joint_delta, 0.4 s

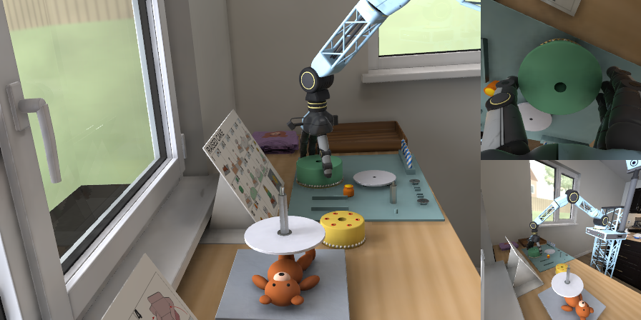R joints -10 59 -20 79 24 46 34, 857 -28 850, 1 0 -100, 63 -78 1, 152, tips 0 -90 176, 30 92 177, 0 90 178, -30 88 178. Torso joints 557. Camera 235 1447 1398, 51 -81 -31, -86 -51 -9

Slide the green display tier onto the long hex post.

R500500500500500500500497t500500500i500482501m500496501r500489500
